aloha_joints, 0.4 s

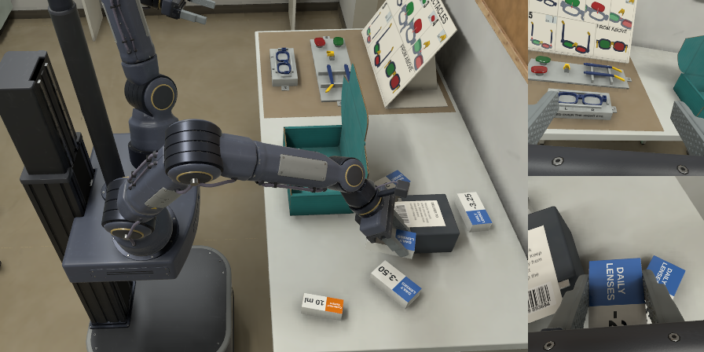R joints 4 30 7 90 114 -33 59, 641 -285 110, 63 -19 -75, -28 -96 1, 49. L joints 40 -12 -56 115 60 92 58, 208 472 228, 95 -20 -24, -17 -97 14, 110. Torso joints 447. Base. Camera 324 -942 1025, 2 68 -73, 100 -4 -1
[0.702, -0.213, -0.972, 2.010, 1.055, 1.614, 1.018, 1.00, 0.077, 0.525, 0.126, 1.572, 1.990, -0.573, 1.025, 0.44, 0.447, 0.000, 0.000, 0.000]

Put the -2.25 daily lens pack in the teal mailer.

[0.702, -0.213, -0.972, 2.010, 1.055, 1.613, 1.019, 1.00, -0.024, 0.320, 0.126, 1.903, 1.880, -0.549, 1.198, 0.35, 0.447, 0.000, 0.000, 0.000]
